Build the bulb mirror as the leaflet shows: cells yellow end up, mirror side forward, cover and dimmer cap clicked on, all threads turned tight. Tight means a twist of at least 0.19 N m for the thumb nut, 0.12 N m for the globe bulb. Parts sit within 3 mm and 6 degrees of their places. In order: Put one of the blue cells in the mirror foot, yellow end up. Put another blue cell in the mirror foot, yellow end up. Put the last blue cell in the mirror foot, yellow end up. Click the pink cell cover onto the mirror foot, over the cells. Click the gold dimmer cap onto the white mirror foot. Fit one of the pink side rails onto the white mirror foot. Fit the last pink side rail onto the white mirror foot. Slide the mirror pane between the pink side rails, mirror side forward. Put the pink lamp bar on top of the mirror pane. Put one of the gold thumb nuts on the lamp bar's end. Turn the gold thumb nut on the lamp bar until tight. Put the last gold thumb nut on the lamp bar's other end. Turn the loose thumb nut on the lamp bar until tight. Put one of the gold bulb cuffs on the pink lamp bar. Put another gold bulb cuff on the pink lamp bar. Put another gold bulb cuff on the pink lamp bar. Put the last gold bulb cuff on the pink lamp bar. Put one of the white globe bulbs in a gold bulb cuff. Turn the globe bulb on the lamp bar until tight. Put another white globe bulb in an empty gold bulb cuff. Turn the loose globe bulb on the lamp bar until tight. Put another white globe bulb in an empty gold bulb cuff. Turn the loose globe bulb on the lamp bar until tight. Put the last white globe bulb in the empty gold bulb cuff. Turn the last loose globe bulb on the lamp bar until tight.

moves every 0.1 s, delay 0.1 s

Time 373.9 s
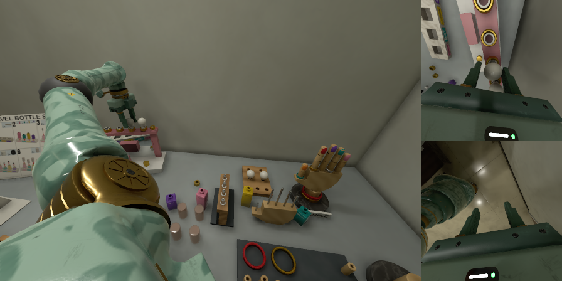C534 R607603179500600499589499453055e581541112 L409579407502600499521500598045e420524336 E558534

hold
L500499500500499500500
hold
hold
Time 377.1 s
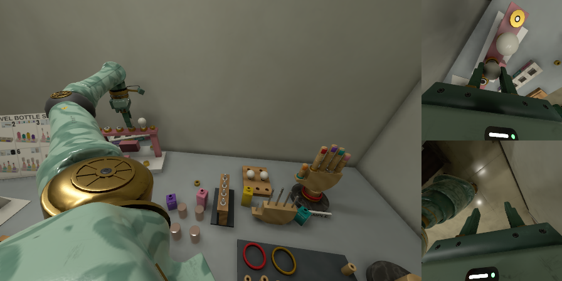C534 R607602178500600499589499453055e581541112 L408579407500600500528500404034e418532335 E558534

L501497500501512500500
L501497500501511500500
L501497499501510499500
L500497499501510499500
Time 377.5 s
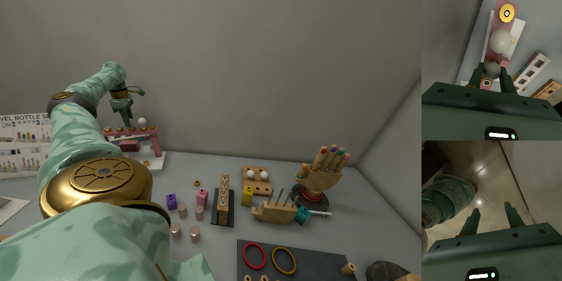C534 R607602179500600499589499453055e581541112 L408580407500600499509499400034e419533336 E558534

L500497499500511500500
L500497499500515500500
L501497499501519500500
L500497499501521500500
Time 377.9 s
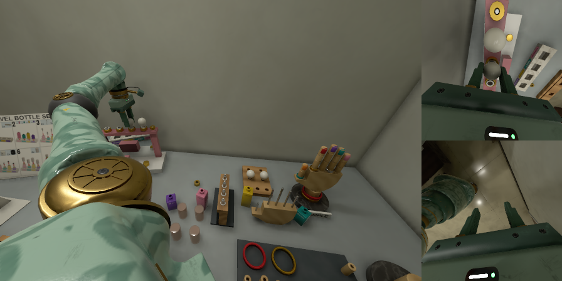C534 R607602179500600499589499453055e581541112 L408580407500600499490499401034e419533336 E558534

L500497499501521499500
L500497499501521499500
L500497499501521499500
L500499499500494500500
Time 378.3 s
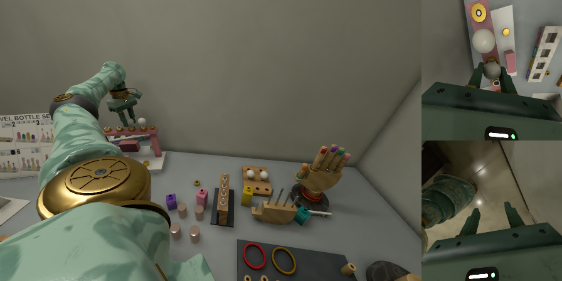C534 R607602178500600499589499453055e581541112 L408580407500600499459499409034e419534336 E558534

hold
hold
hold
hold
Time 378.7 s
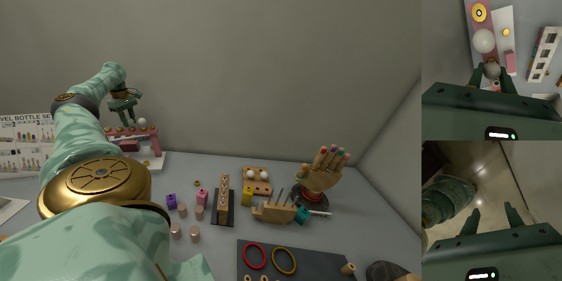C534 R607603179500600499589499453055e581541112 L408580407500600499464499407034e419534337 E558534

L500499499500507500500
L500499499500513500500
L500499499500510500500
hold
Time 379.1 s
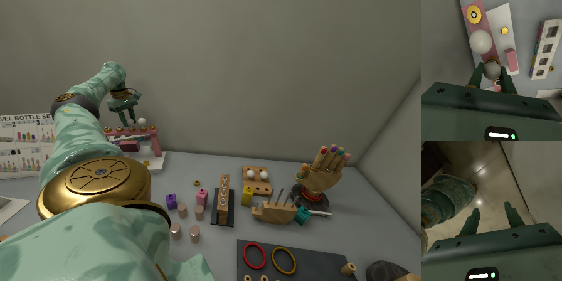C534 R607603179500600499589499453055e581541112 L408580407500600499454499411034e419534337 E558534

hold
L500499499500501500516
hold
L500499499
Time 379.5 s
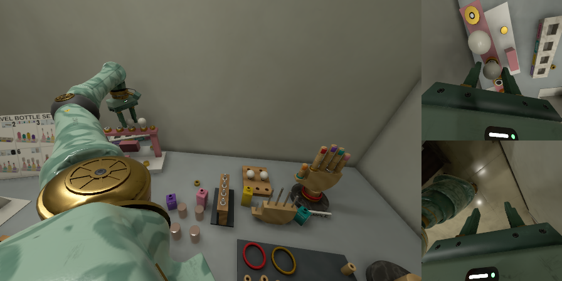C534 R607603179500600499589499453055e581541112 L408580407500600499452499412050e419534337 E558534

hold
L500498500
L500490499
L499481499
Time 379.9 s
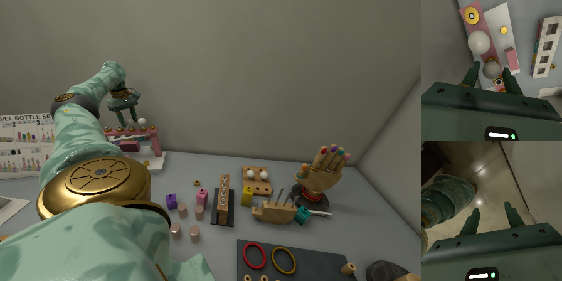C534 R607603179500600499589499453055e581541112 L408579407500600499452499412050e419534337 E558534

L499475500
L503473500500499500500
L517476496
L533482491500498500500
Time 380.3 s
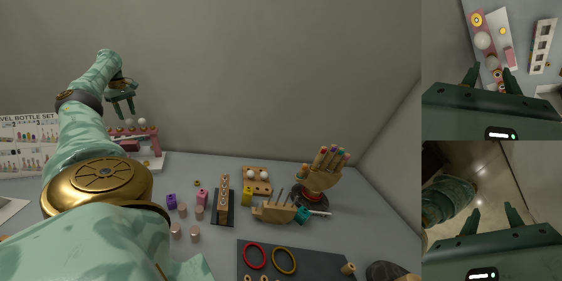C534 R607603179500600499589499453055e581541112 L409568407501600499453500412050e422532338 E558534

L545490487500498500500
L552497485500498500500
L555501485499498500500
L555504485499497499500
